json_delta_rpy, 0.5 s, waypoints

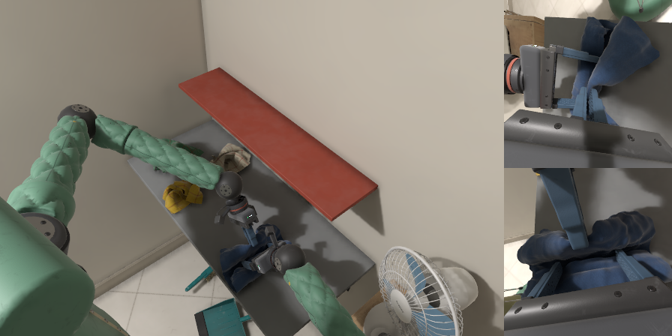R 614 215 37, -4 67 -74, 100 6 0, 99. L 612 245 82, 3 -58 -82, -5 81 -58, 7. Base. Camera 208 -330 1164, 39 57 -72, 82 -57 0

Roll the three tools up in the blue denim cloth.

{"right": {"position": {"x": -1.5, "y": -41.0, "z": 25.0}, "rotation": {"roll": 1.3, "pitch": -0.3, "yaw": 0.3}}, "left": {"position": {"x": 0.5, "y": -5.4, "z": 1.3}, "rotation": {"roll": 0.8, "pitch": 0.1, "yaw": 0.3}, "grip": 0.04}}
